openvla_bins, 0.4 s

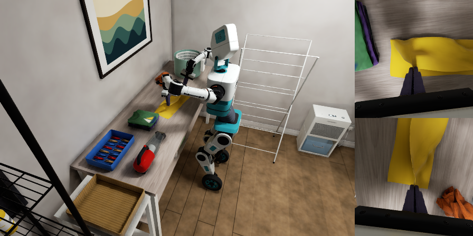R 63 -305 2031, -24 67 70, -88 -46 14, 2. L -77 -120 1799, 4 72 69, 35 -65 67, 3. Base. Camera 1111, 0 -78 -62

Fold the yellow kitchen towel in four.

142 153 139 137 120 146 0 139 152 141 122 134 138 1 128 128 128
